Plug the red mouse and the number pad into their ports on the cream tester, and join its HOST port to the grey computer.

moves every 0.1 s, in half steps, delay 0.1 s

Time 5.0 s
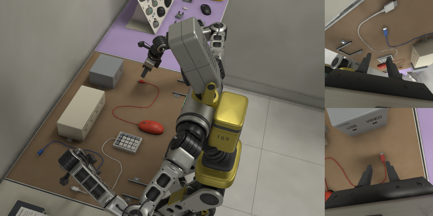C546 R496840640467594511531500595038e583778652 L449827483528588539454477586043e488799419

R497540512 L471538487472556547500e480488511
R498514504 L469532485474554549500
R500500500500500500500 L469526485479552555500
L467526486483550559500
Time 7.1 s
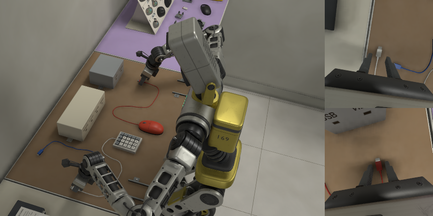C546 R492853642466593511530500595034e578782653 L433845475466593512534500594038e496794411

hold
hold
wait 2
R496472492
R491442480
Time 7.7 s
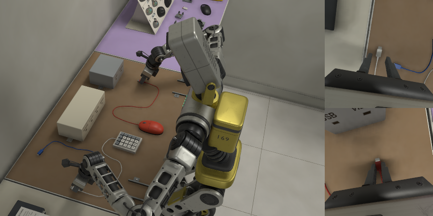C546 R492853642466594511531500595015e578782653 L433845475466593512534500594038e496794411

R482422451
R472420421
R461432402e422512504
R457448390e402514501
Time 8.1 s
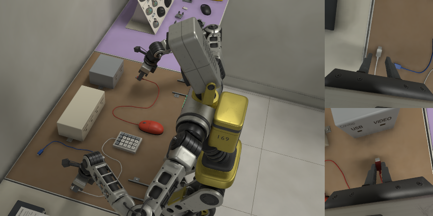C546 R488837629466593511531500595015e569783654 L433845475466593512534500594038e496794412

R455464384e383518489
R452474382e373522476
R450482380e368520462
R448488380e369518448
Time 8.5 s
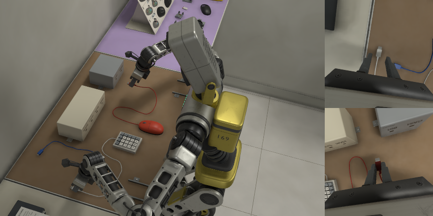C546 R478829605466593511531500595015e542787649 L433845475466593512534500594038e496793412

R448494378e373514434
R448500378e382510423
R446506380
R444512382
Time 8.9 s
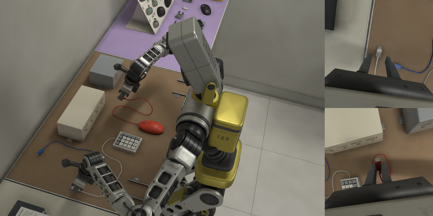C546 R465829576466594511531499595015e516789633 L433845475466593512534500594038e496794412

R441520385498498502500
R439528387
R435540395
R434550409
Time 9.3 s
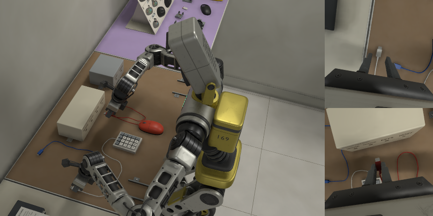C546 R452835552466593511531500595015e501791611 L433845475466593512534500594038e496794412

R443554441
R457550472
R476530493
hold
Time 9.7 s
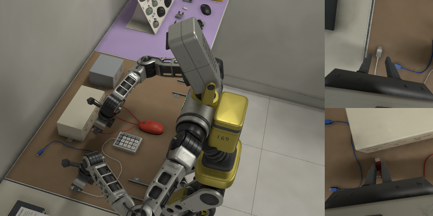C546 R443844544466593511530500595015e498794600 L433845475466593512534500594038e496794412

R498502500500500500500
hold
hold
hold
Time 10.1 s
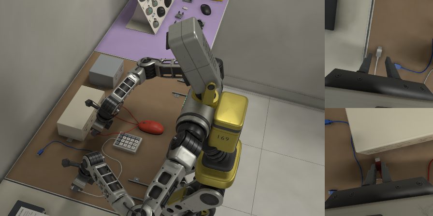C546 R442844544466593511530500595015e498794600 L433845475466593512534500594038e496794411

hold
R492500508
R483500515
R479500513
R480500509
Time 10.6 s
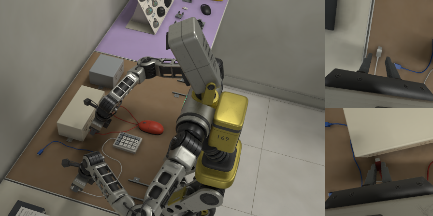C546 R439844546466593511530500595015e498794600 L433845475466593512534500594038e496794411

R476498507500500502500
R474498507
R478498507
hold
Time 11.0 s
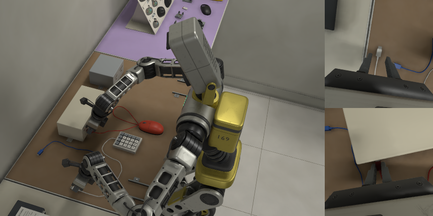C546 R436844547467594510530500595015e497793599 L433845475466593512534500594038e496794411

hold
hold
R482500507502500506500
R478498509502500508500
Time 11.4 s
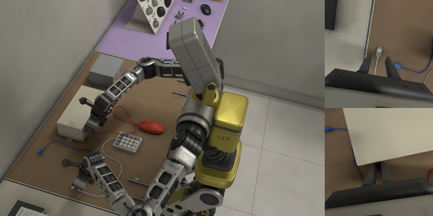C546 R436844547467594511530500595015e497793599 L433845475466593512534500594038e496794412

R478498507
R480498507e502506500
R492498504500500504500
R504498500500500502500
